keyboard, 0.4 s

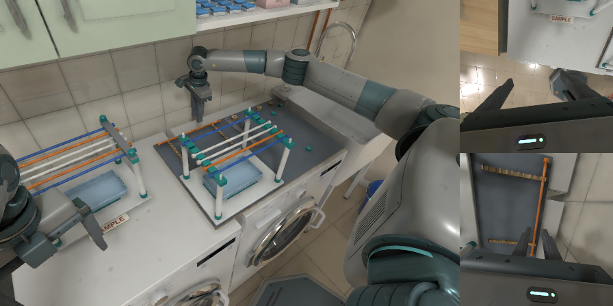R -94 639 862, -5 100 7, -60 -8 80, 31. L -254 472 162, 0 100 0, 58 0 82, 128. Base. Camera 736, 5 70 71, 100 -7 0

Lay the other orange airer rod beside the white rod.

R> f1
